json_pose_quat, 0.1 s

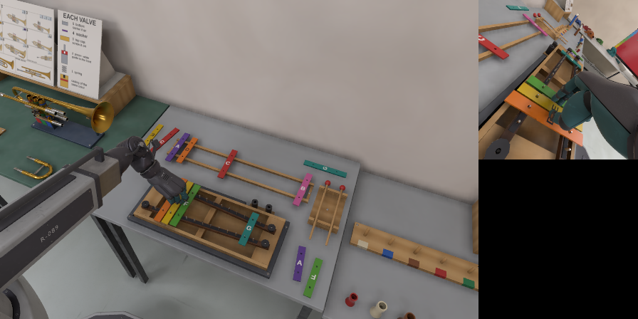R 586 92 72, 2 -1 -100, 31 -95 2, 17, tips 15 32 122, 24 64 123, 7 64 123, -9 31 77, -18 31 66. Base. Camera 263 -474 1000, 48 43 -76, 68 -74 1
{"arm": {"position": [0.586, 0.092, 0.072], "rotation": [0.008, 0.988, 0.157, 0.010], "gripper": 0.017, "thumb": [0.015, 0.032, 0.122], "index": [0.024, 0.064, 0.123], "middle": [0.007, 0.064, 0.123], "ring": [-0.009, 0.031, 0.077], "little": [-0.018, 0.031, 0.066]}, "base": [0.000, 0.000, 0.000]}

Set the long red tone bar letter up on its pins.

{"arm": {"gripper": 0.018, "thumb": [0.015, 0.031, 0.122], "index": [0.024, 0.063, 0.123], "middle": [0.007, 0.065, 0.123], "ring": [-0.009, 0.031, 0.078], "little": [-0.018, 0.032, 0.071]}}
